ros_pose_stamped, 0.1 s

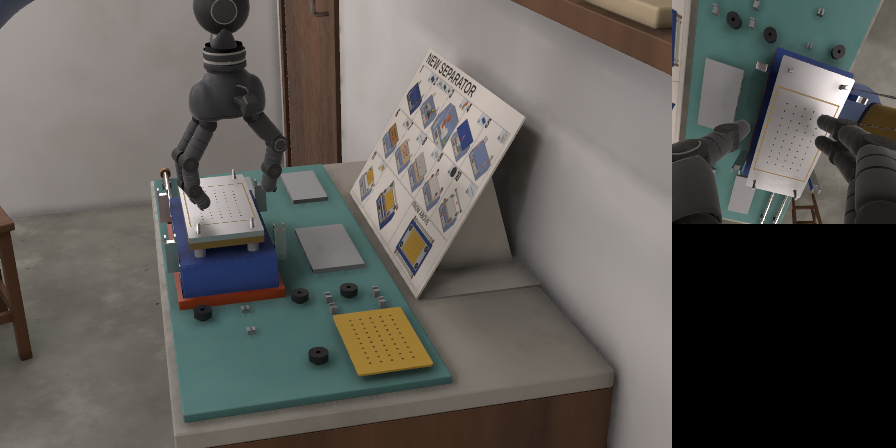R 643 -1 146, 0 -1 -100, -96 -29 1, 88, tips 0 -57 177, 15 53 178, -15 54 178. Base. Camera 577 -1286 650, 15 90 -41, 98 -18 -2
pose: {position: {x: 0.6432, y: -0.0010, z: 0.1456}, orientation: {x: 0.803, y: -0.595, z: 0.001, w: 0.005}}
gripper: {position: 0.0880}
thumb: {thumb_x: 0.0000, thumb_y: -0.0570, thumb_z: 0.1768}
index: {index_x: 0.0152, index_y: 0.0528, index_z: 0.1781}
middle: {middle_x: -0.0152, middle_y: 0.0542, middle_z: 0.1784}
base: {forward: 0.0000, left: 0.0000, turn_left: 0.000}

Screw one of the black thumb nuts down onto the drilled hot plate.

pose: {position: {x: 0.6629, y: -0.0173, z: 0.1494}, orientation: {x: 0.855, y: -0.519, z: 0.001, w: 0.005}}
gripper: {position: 0.0740}
thumb: {thumb_x: 0.0000, thumb_y: -0.0520, thumb_z: 0.1768}
index: {index_x: 0.0152, index_y: 0.0408, index_z: 0.1781}
middle: {middle_x: -0.0152, middle_y: 0.0422, middle_z: 0.1784}
